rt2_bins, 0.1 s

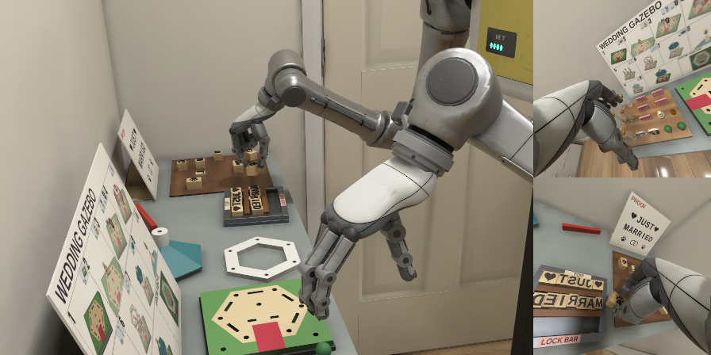R 384 -513 81, -8 6 -99, 69 -72 -10, 9, tips 16 33 134, 17 68 135, 7 48 68, -11 47 60. L 552 200 218, 0 0 -100, -100 0 0, 104, tips 9 10 133, 25 -112 135, 6 -113 135, -11 -113 131. Base. Camera 866 688 596, -36 -84 -39, -91 41 -5

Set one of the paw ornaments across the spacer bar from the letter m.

0 124 138 128 124 124 149 255 128 128 128 128 128 128 128 128 128 128 128 128 128 128 128 128 128 128 0 128 128 128 128 128 128 128 128 128 128 128 128 128 128 128
